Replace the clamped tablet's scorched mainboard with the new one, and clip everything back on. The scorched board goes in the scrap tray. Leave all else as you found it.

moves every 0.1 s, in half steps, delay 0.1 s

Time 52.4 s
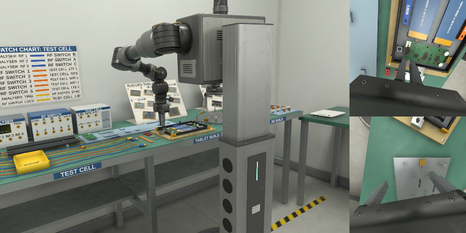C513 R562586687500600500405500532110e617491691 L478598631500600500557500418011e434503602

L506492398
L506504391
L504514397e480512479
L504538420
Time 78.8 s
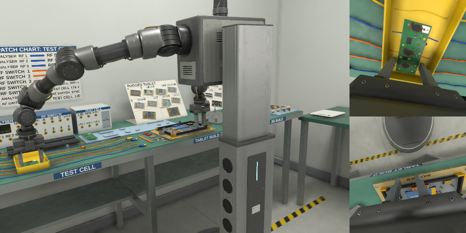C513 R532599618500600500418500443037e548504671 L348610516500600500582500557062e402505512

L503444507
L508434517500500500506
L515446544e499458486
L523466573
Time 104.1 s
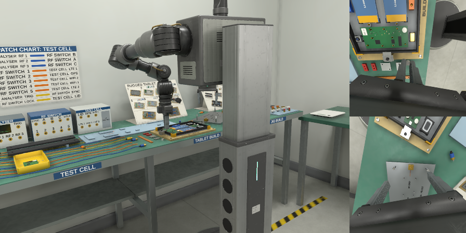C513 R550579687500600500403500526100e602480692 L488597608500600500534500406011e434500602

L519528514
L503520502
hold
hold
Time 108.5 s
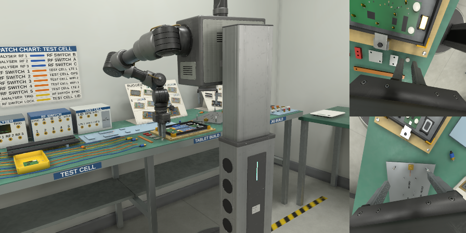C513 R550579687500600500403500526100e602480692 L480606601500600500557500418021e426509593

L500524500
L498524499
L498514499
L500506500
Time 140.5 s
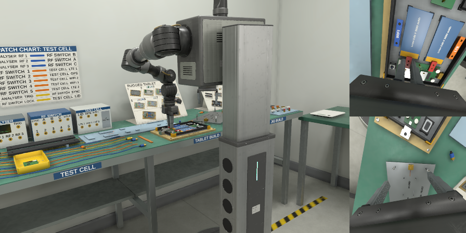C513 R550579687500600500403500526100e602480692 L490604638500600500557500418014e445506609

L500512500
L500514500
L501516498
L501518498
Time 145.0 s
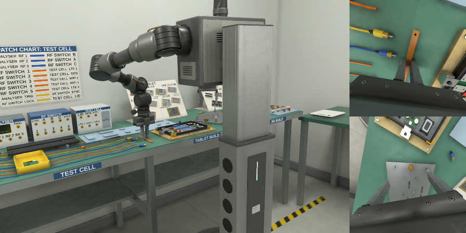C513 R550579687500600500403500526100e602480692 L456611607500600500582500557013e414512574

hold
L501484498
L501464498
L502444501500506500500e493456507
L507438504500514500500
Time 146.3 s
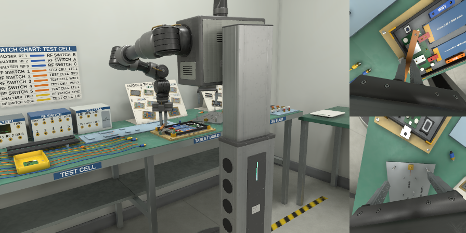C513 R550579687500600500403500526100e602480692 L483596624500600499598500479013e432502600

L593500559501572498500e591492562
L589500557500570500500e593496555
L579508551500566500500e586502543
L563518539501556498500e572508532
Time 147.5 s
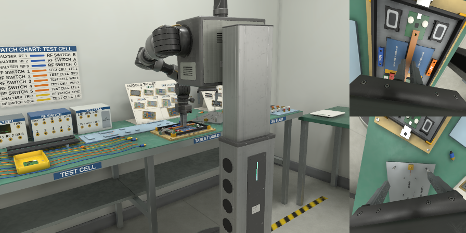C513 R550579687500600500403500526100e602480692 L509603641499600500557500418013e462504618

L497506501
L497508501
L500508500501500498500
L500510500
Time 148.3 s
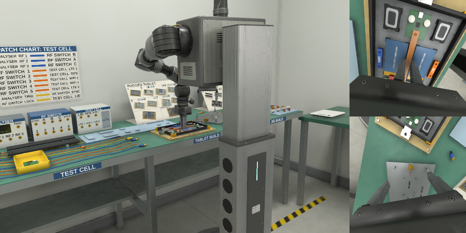C513 R550579687500600500403500526100e602480692 L509605641500600500557500418013e462505617

hold
L500510500
L500500500
L500498500
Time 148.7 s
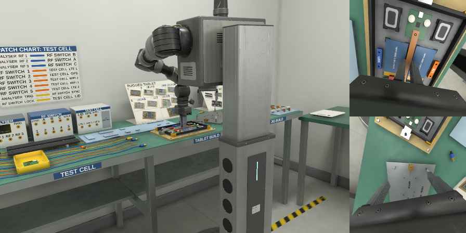C513 R550579687500600500403500526100e602480692 L509606641500600500557500418013e462506617

hold
hold
hold
L500498500500500500510
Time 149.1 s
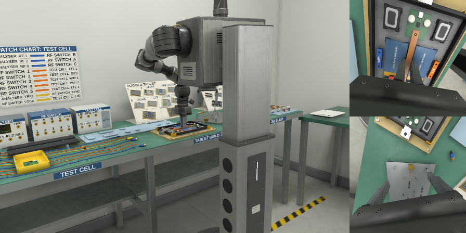C513 R550579687500600500403500526100e602480692 L509606641500600500557500418013e462506617

L500498500500500500509
hold
hold
L501498498
L500482500
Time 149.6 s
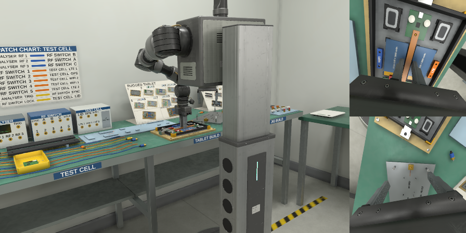C513 R550579687500600500403500526100e602480692 L509605641500600500557500418022e462505617

L500464500500500500540
L502446501500500500540
L502434501499500502540
L506428501500500500540
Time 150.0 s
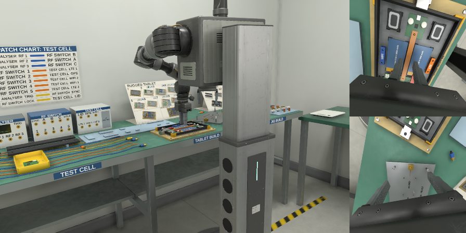C513 R550579687500600500403500526100e602480692 L509598641500600500557500418035e461501618

L509430505500500500540
L509444505498500499537
L507458504
L503478502
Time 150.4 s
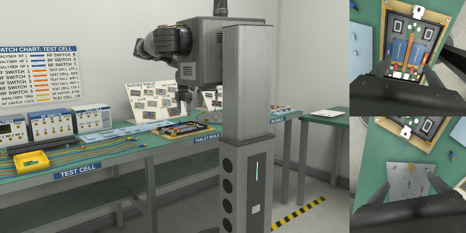C513 R550579687500600500403500526100e602480692 L511584642500600500557500418092e460491619

L500492500
hold
hold
hold
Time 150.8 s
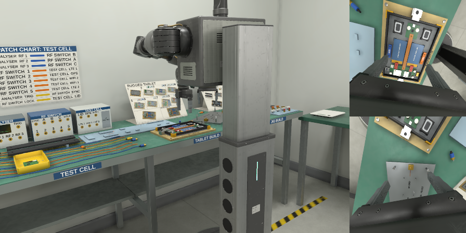C513 R550579687500600500403500526100e602480692 L511581642500600500557500418100e460489619

hold
hold
hold
hold
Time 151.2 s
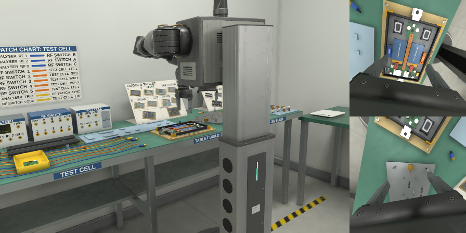C513 R550579687500600500403500526100e602480692 L511581642500600500557500418100e460489619

hold
hold
hold
hold
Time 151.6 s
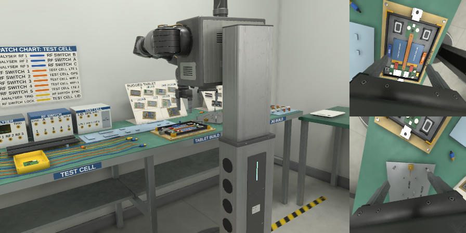C513 R550579687500600500403500526100e602480692 L511581642500600500557500418100e460489619

done
